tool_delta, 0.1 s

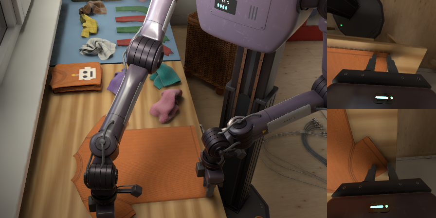R -137 940 593, 0 100 0, 14 0 -99, 32. L 166 939 719, 0 100 0, 14 0 -99, 29. Base. Camera 1717, 2 65 76, 100 -3 0

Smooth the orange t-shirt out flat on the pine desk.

R500500503 L500500503
